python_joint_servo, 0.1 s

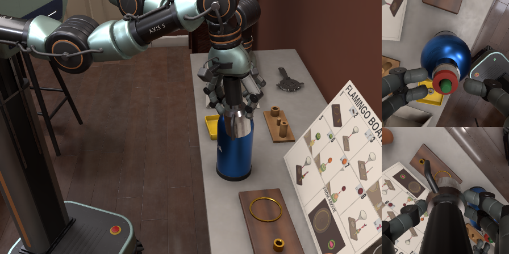R joints 74 -9 42 -3 -107 -154, 719 -144 345, 15 2 -99, -94 32 -14, 45, tips 0 -32 145, 12 30 146, -12 30 146. L joints 70 -18 29 -6 -100 56, 675 45 240, 0 0 -100, -77 -64 0, 40, tips 0 30 130, 12 -28 131, -12 -28 131. Torso joints 796. Base. Camera 889 -831 815, -30 75 -59, 94 35 -3
right.servo_j([1.296, -0.154, 0.727, -0.045, -1.865, -2.693])
right.gripper.move(0.045)
right.move_thumb(0.000, -0.032, 0.145)
right.move_index(0.012, 0.030, 0.146)
right.move_middle(-0.012, 0.030, 0.146)
left.servo_j([1.227, -0.320, 0.508, -0.110, -1.746, 0.979])
left.gripper.move(0.040)
left.move_thumb(0.000, 0.030, 0.130)
left.move_index(0.012, -0.028, 0.131)
left.move_middle(-0.012, -0.028, 0.131)
torso.move(0.796)
base.move(0.000, 0.000, 0.000)

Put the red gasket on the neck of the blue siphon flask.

right.servo_j([1.295, -0.155, 0.731, -0.045, -1.869, -2.693])
right.gripper.move(0.030)
right.move_thumb(0.000, -0.007, 0.138)
right.move_index(0.012, 0.008, 0.139)
right.move_middle(-0.012, 0.011, 0.141)
left.servo_j([1.236, -0.321, 0.530, -0.108, -1.776, 0.978])
left.gripper.move(0.042)
left.move_thumb(0.000, 0.031, 0.130)
left.move_index(0.012, -0.030, 0.131)
left.move_middle(-0.012, -0.030, 0.131)
